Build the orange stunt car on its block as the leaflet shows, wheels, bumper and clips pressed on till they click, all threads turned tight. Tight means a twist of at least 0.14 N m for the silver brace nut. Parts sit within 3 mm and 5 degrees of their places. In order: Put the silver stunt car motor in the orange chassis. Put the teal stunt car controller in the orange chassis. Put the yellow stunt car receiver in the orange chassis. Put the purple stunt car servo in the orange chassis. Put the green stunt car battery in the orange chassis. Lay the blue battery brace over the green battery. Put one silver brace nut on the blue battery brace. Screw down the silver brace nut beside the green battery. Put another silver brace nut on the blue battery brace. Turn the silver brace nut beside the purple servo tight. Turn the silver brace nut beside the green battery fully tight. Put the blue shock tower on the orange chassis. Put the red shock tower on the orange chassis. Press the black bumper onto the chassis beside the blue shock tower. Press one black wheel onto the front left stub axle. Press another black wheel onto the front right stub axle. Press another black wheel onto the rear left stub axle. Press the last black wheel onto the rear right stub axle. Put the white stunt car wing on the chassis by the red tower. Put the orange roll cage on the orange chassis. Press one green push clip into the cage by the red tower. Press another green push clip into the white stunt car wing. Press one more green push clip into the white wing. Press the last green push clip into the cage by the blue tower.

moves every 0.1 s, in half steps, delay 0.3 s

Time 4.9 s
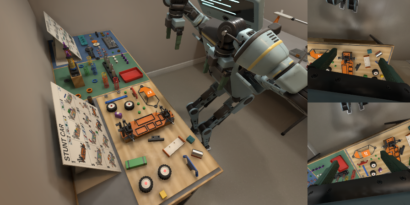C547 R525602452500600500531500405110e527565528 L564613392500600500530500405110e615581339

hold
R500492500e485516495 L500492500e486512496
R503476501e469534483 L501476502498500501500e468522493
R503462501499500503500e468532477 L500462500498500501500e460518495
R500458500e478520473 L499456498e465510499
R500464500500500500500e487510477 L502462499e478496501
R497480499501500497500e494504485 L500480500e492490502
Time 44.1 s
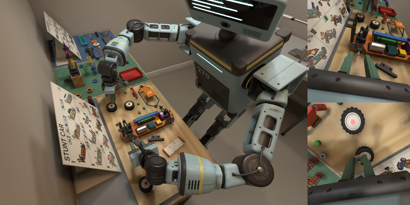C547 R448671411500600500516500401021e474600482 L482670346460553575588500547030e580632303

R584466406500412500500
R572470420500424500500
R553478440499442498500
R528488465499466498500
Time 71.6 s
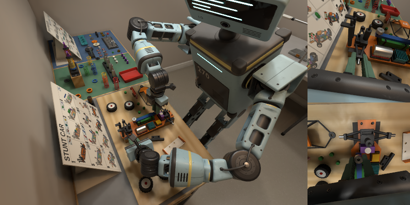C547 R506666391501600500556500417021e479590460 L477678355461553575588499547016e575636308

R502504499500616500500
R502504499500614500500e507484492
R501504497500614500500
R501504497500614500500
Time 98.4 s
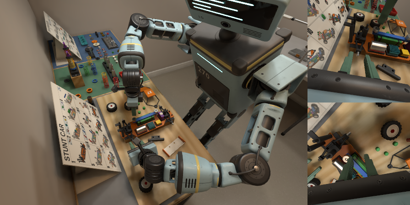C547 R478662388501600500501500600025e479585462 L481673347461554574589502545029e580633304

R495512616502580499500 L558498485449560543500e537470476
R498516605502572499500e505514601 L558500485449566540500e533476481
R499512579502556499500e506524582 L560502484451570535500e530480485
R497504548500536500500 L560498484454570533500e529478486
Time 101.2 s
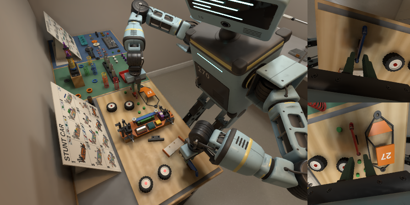C547 R477668432500600501589500546025e479582502 L542678330500600500412500452021e609617291

hold
hold
L500490500
L500466500
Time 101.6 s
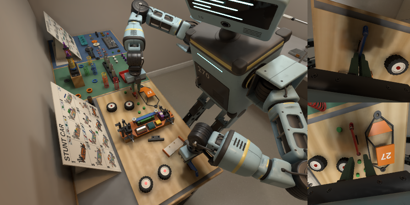C547 R477668432500600501589500546025e479582502 L542681330500600500412500452004e609618291

L491450521e480476498
L478452566
L466458602
L462458614
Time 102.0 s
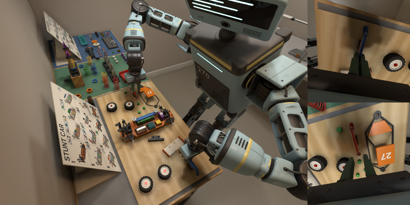C547 R477668432500600501589500546025e479582502 L542678330500600500412500452004e609617291

L461458617
L459458618
L459458618e383480565
L457456619500502500500
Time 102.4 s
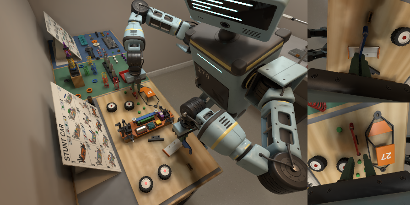C547 R476668432500600501589500546025e479582502 L534666353500600500412500452004e590615294

L460466620
L459484622
L465508603
L478536563
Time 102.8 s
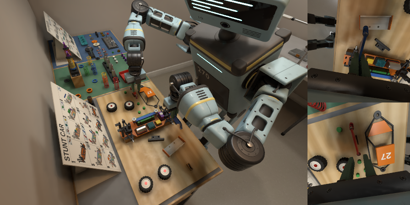C547 R477668432500600501589500546025e479582502 L525657379500600500412500453004e564611309

L492544526
L498526504
hold
L500500500
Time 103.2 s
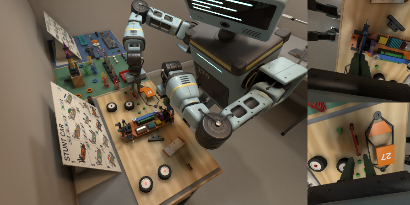C547 R476668432500600501589500546025e479582502 L519659398500600500412501453004e548612326

hold
R498508501
R498528501497498499500 L501504502
R498544501e490540503 L502508503
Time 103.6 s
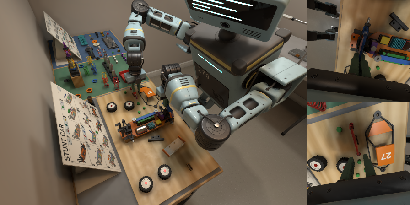C547 R477668432500600501589500546025e479582502 L519662398500600501412500453004e548614326

R498554501e488548500 L501510502502500499500e501504502
R500548500 L500510500e502500499
R502530499 L500514500
R501512497 L500514500
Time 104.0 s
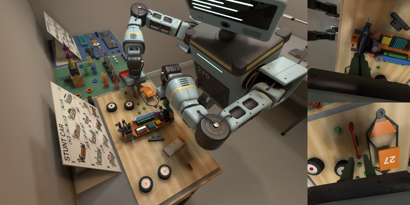C547 R476675432500600500588500547025e478586503 L519663399500600501412501453004e548615327

R500504500 L500518500
L500516500
L500510500
R500500500 L500502500
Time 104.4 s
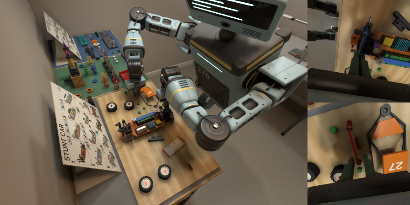C547 R476680432500600500588500547025e477591501 L519666399500600502412501453004e549616326

hold
hold
R500500500500500500475 L500502500500500500510
hold
hold
